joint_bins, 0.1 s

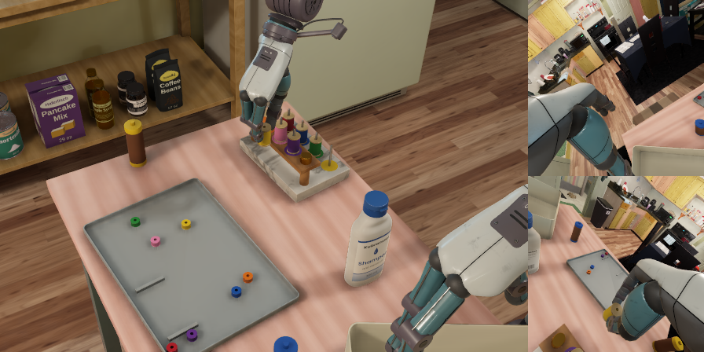R joints 54 93 -47 116 90 -44 -5, 565 -478 1069, 1 -2 -100, 89 46 1, 10, tips 22 36 153, 24 78 155, 9 56 79. L joints 105 46 -63 112 67 -97 58, 687 157 1330, 0 0 -100, -100 0 0, 119, tips 22 14 152, 30 -130 154, 6 -130 154. Torso joints 532. Base. Camera 1052 411 1886, -35 -64 -68, -88 47 2

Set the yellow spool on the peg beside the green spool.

130 138 123 134 144 130 108 0 128 128 128 128 128 128 128 128 128 127 128 127 128 128 129 128 255 128 128 128 128 128 128 128 128 128 129 128 128 128
